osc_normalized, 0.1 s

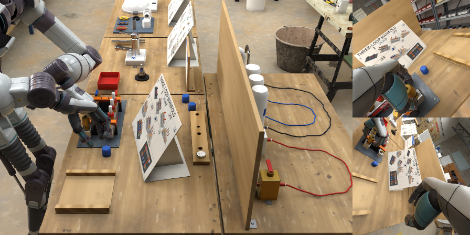R 490 -581 336, 37 -30 -88, 57 82 -3, 36, tips 21 30 153, 30 86 155, 5 87 155. L 361 -154 112, 0 0 -100, -97 24 0, 44, tips 22 -26 153, 29 -91 155, 6 -90 155. Base. Camera 731 -1713 1185, 2 83 -56, 100 -2 1

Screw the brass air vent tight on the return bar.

[0.000, 0.000, 0.000, 0.000, 0.000, 0.000, 0.39, 0.000, 0.000, 0.000, 0.000, 0.000, 0.000, 0.000, 0.000, 0.000, 0.000, 0.000, 0.000, 0.000, 0.000, 0.000, 0.29, 0.000, -0.008, 0.000, 0.000, 0.012, 0.000, 0.000, 0.013, 0.000, 0.000, 0.000, 0.000]
